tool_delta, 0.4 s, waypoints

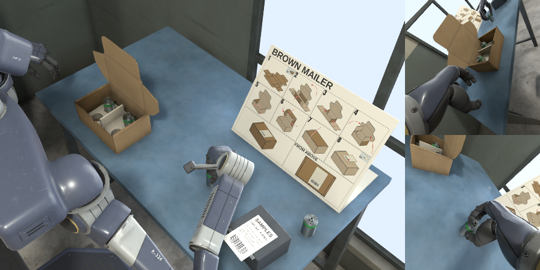R 26 1014 760, -13 99 9, -6 -10 99, 26, tips 16 26 124, 24 67 125, 4 67 125, -9 41 58, -21 40 52. L -502 938 1096, 19 97 15, -98 18 12, 45, tips 15 -17 125, 24 -77 125, 6 -77 126, -10 -40 66, -21 -39 60. Base. Camera 1864, 0 75 67, 100 0 0

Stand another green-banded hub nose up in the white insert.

R509506481501501500485t504538484i497479493m501480491r499501499l500501499 L500500500500500500501t500500500i500500500m500500500r500500500l500500500 B500500500
